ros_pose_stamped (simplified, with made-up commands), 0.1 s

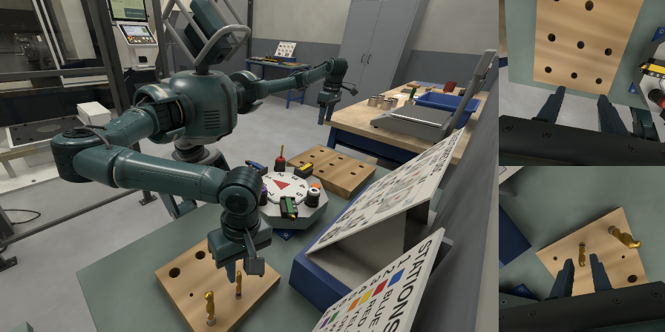R 508 -365 923, 0 0 -100, -39 -92 0, 26. L 387 338 1037, -1 0 -100, -13 -99 0, 53. Base. Camera 687 -593 1350, -51 69 -51, 79 61 4
right_pose: {position: {x: 0.5081, y: -0.3655, z: 0.9234}, orientation: {x: -0.980, y: 0.197, z: 0.001, w: 0.001}}
right_gripper: {position: 0.0261}
left_pose: {position: {x: 0.3872, y: 0.3376, z: 1.0372}, orientation: {x: 0.998, y: -0.067, z: -0.003, w: 0.001}}
left_gripper: {position: 0.0528}
base: {forward: 0.0000, left: 0.0000, turn_left: 0.000}

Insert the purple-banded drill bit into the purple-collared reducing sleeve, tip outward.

right_pose: {position: {x: 0.5077, y: -0.3656, z: 0.8936}, orientation: {x: -0.980, y: 0.197, z: 0.000, w: 0.001}}
left_pose: {position: {x: 0.3873, y: 0.3374, z: 1.0375}, orientation: {x: 0.998, y: -0.067, z: -0.003, w: 0.001}}
base: {forward: -0.0002, left: -0.0001, turn_left: 0.000}
